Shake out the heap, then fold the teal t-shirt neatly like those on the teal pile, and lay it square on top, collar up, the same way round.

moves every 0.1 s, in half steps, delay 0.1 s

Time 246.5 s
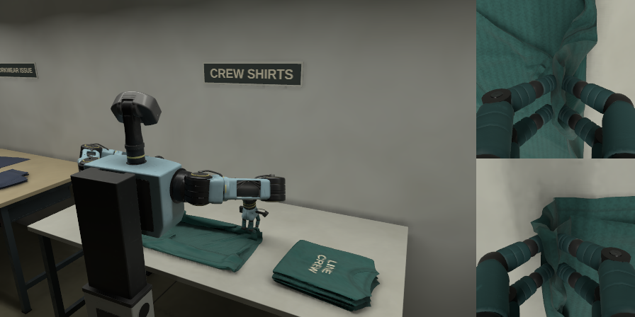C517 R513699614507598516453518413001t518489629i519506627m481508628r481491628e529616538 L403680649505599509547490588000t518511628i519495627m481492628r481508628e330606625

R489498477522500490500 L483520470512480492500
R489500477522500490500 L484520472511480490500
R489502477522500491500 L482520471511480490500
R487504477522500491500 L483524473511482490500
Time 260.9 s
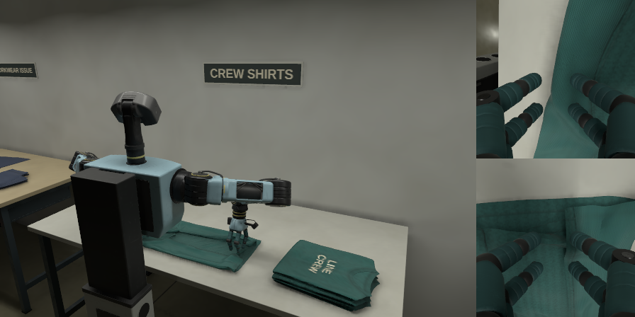C517 R496700580493599485453483413028t518477631i519522631m481522631r481478631e532615526 L384698606488595473524530592029t519522631i519478631m481478631r481522631e321614619

R492452484i500502500m500502500r500498500 L495458489499506498500t500502500i500498500m500498500r500502500
R494446487t500499500 L496452491
R495440489t500499500i500502500 L497448493497504499500
R496440491m500501500 L497448495497504499500i500499500m500499500r500501500
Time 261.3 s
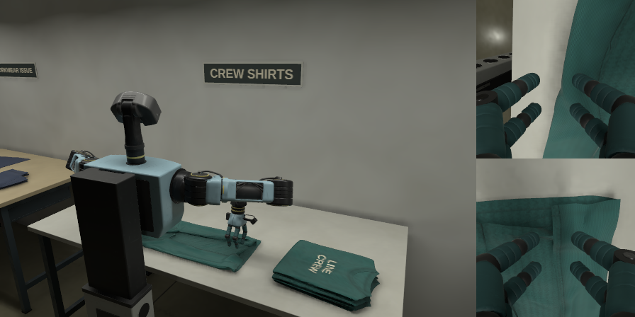C517 R494692577493599485453483413032t518476631i519524631m481524631r481476631e533612522 L383691604488595473528530591032t519524631i519476631m481476631r481524631e318611618

R497444493t500499500r500499500 L497450495497506499500t500501500m500499500r500501500
R498454496e500480500 L498460496
R499466498 L498470496
R499480498 L499482498500502500500
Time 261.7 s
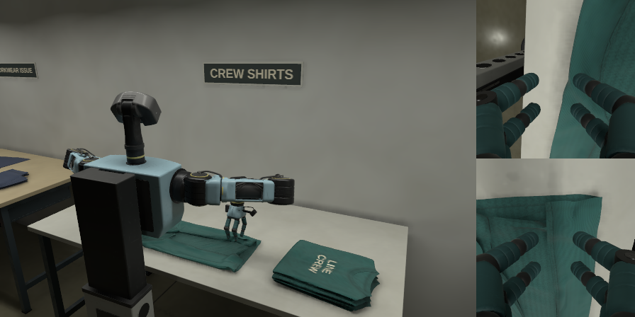C517 R494683576493599485453483413034t518475631i519525631m481525631r481475631e534609519 L383683604488595472530530590034t519525631i519475631m481475631r481525631e316609616

hold
hold
hold
hold
R503500505501506497500
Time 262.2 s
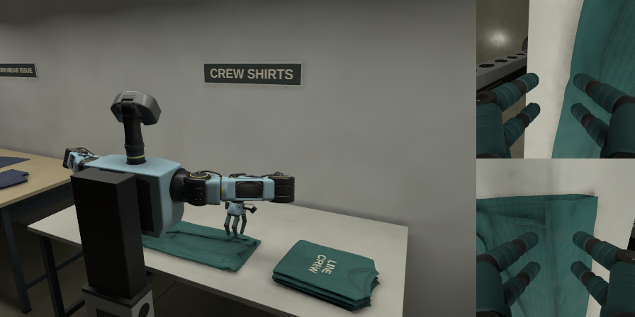C517 R494680576493599484453483413034t518475631i519525631m481525631r481475631e534608519 L383680604488595472531530590034t519526631i519475631m481475631r481525631e316608616

R506500513501512497500
R511502523503520496500
R517504530505526496500t500501500i500499500m500499500r500501500
R520506537506532495500
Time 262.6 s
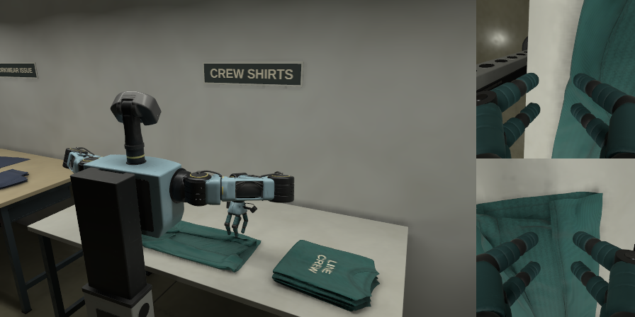C517 R495680579493599486446484417034t518475631i519525631m481525631r481475631e534608520 L383680604488595472531530590034t519526631i519475631m481475631r481525631e316608616

R523506542507538492500t500502499i500498499m500498499r500502499
R524508546509542491500t500501500i500499500m500499500r500501500
R524508546509542491500t500501500i500499500r500501500
R524508544509542491500
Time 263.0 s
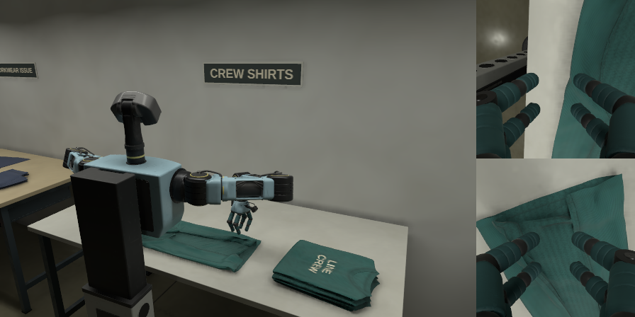C517 R500681586495599491428490431031t518476631i519524631m481524631r481476631e534608523 L383680604488595472531530590034t519526631i519475631m481475631r481525631e316608616

R523508542509542491500t500501500i500499500m500499500r500501500
R521510539509542491500
R520512537507542492500
R517512536506542495500
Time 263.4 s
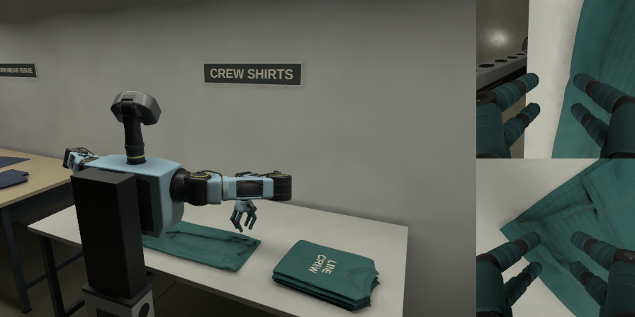C517 R504683594498600497413497451030t518477631i519523631m481523631r481477631e533609527 L383680604488595472531530590034t519526631i519475631m481475631r481525631e316608616

R519512535506544495500
R518510533505544496500e493500528
R518510533503544496500
R517510534502542499500
